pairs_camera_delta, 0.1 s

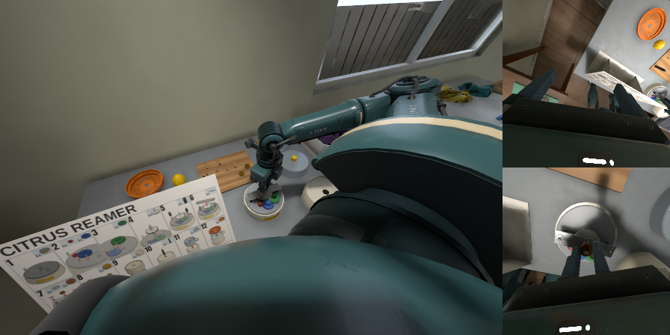R 47 62 575, -1 67 75, 60 -59 53, 23. L -552 40 141, 0 67 74, 74 -50 45, 110. Base. Head -42 48. Camera 1383, 0 -67 -74

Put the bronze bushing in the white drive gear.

R: position x=-1 y=+1 z=+2 rotation rx=-0.1 ry=+0.1 rz=-0.1 grip=-23 | L: position x=+0 y=+0 z=+0 | base forward=+0 left=+0 turn_left=+0.0
